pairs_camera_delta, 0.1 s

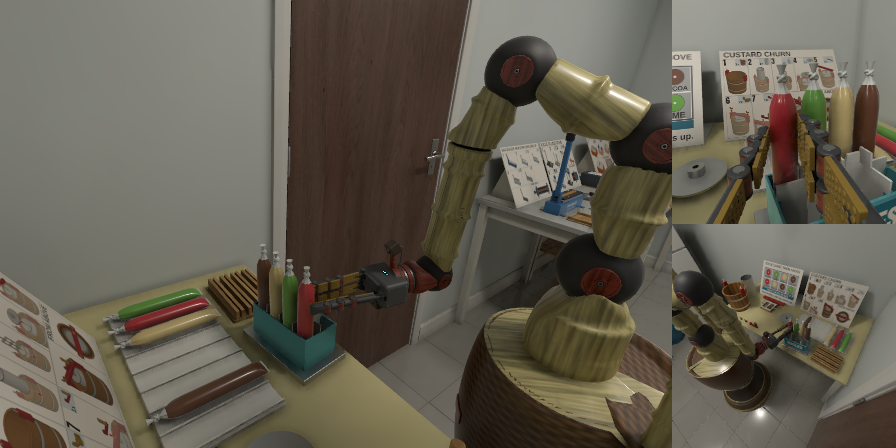R -37 142 695, -89 14 -43, -45 -37 81, 29. Base. Camera 540, 7 -93 -37

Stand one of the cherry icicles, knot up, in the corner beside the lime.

position x=+0 y=+1 z=+1 rotation rx=+0.0 ry=+0.5 rz=+0.1 grip=+10 | base forward=+0 left=+0 turn_left=+0.0
